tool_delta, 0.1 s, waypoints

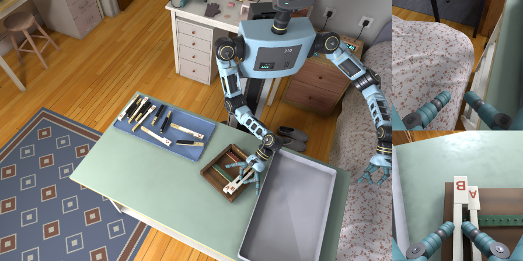R 207 1166 502, -54 68 -50, -70 -3 72, 112, tips 19 -88 118, 19 88 118, -19 12 132, -19 -12 132. L 784 1129 472, -8 69 -71, -99 -1 11, 112, tips 19 88 119, 19 -88 119, -19 -17 132, -19 17 131. Base. Camera 1254, 0 83 55, 100 0 0

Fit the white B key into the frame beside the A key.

R493500506500499500500t500500500i500500500m500485494r500515494 L500500500500502500500t500501500i500500500m500500500r500500500 B500500500
